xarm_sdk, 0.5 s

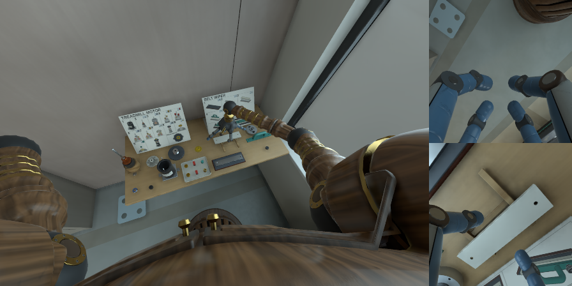R 702 -215 904, -1 0 -100, 99 14 -1, 74, tips 0 -47 179, 146 0 158, 0 47 179, -146 0 157. L -8 594 1174, 0 0 -100, 0 -100 0, 40, tips 0 30 179, 30 0 179, 0 -29 179, -30 0 179. Base. Head -10 58. Camera 104 -10 1799, 52 -10 -85, -18 -98 0
right.set_servo_cartesian([701.6, -215.4, 903.6, -179.6, -0.1, 97.9])
right.set_gripper_position(322)
right.move_thumb(0.0, -47.0, 178.7)
right.move_index(145.9, 0.0, 157.6)
right.move_middle(0.0, 46.6, 178.9)
right.move_ring(-146.2, 0.0, 157.4)
left.set_servo_cartesian([-7.6, 594.2, 1173.8, 179.8, -0.1, -0.2])
left.set_gripper_position(172)
left.move_thumb(0.0, 29.8, 179.1)
left.move_index(29.6, 0.0, 178.7)
left.move_middle(0.0, -29.3, 178.7)
left.move_ring(-29.6, 0.1, 178.6)
base.move(0.0, 0.0, 0.0)
head.move(-10.4, 58.0)

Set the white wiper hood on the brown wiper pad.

right.set_servo_cartesian([720.4, -230.4, 851.9, -179.8, 0.0, 97.9])
right.move_thumb(0.0, -46.5, 178.7)
right.move_index(145.6, 0.0, 157.8)
right.move_middle(0.0, 46.7, 178.8)
right.move_ring(-145.6, 0.0, 157.4)
left.set_servo_cartesian([-7.7, 594.1, 1173.9, 179.8, -0.1, -0.2])
left.set_gripper_position(174)
left.move_thumb(0.0, 29.9, 179.3)
left.move_index(29.9, 0.0, 178.8)
left.move_middle(0.0, -29.7, 178.9)
left.move_ring(-29.9, 0.0, 178.8)
